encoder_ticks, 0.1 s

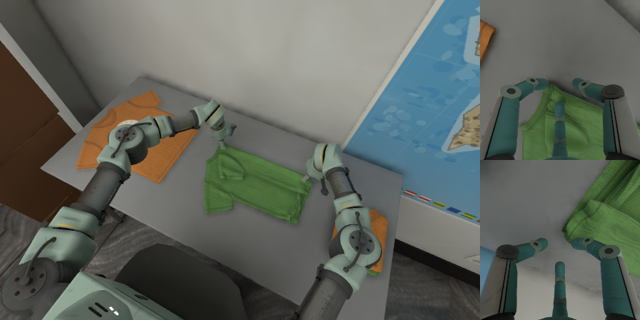R joints 85 21 -94 52 -123 79 101, 723 -208 49, 32 0 -95, 0 100 0, 45, tips 0 -30 146, 26 15 146, -27 15 146. L joints 86 20 -97 54 -121 77 -15, 719 189 48, 32 0 -95, 82 -49 28, 45, tips 0 31 146, 26 -15 146, -27 -16 147. Torso joints 260. Base. Camera 160 -128 888, 49 21 -85, 43 -90 3
3015,2292,982,2638,648,2946,3196,45,0,-30,146,26,15,146,-27,15,146,3028,2279,944,2659,670,2926,1882,45,0,31,146,26,-15,146,-27,-16,147,260,0,0,2048

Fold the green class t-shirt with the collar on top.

3025,2294,986,2636,649,2945,3192,45,0,-30,146,26,15,146,-27,16,147,3039,2279,946,2653,671,2929,1876,45,0,31,146,26,-16,146,-27,-16,147,260,0,0,2048
